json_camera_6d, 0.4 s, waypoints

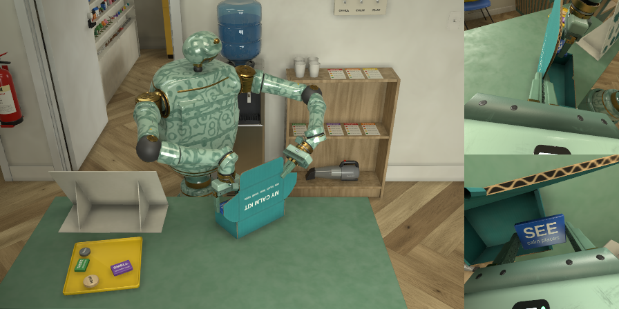R -18 197 1892, 2 88 48, -81 30 -50, 84. L 197 78 1907, -65 74 -15, -60 -38 70, 2. Base. Camera 2002, -3 -87 -49
{"right": {"position": [-0.018, 0.197, 1.892], "rotation": [0.585, 0.377, -0.718, -0.810, 0.297, -0.505], "gripper": 0.084}, "left": {"position": [0.197, 0.078, 1.907], "rotation": [-0.462, -0.548, -0.697, -0.602, -0.383, 0.701], "gripper": 0.002}, "base": [0.000, 0.000, 0.000]}

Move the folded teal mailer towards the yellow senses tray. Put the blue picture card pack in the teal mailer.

{"right": {"position": [0.033, 0.226, 1.954], "rotation": [0.533, 0.397, -0.747, -0.846, 0.275, -0.458], "gripper": 0.082}, "left": {"position": [0.197, 0.078, 1.907], "rotation": [-0.465, -0.547, -0.696, -0.601, -0.382, 0.702], "gripper": 0.000}, "base": [0.000, 0.000, 0.001]}
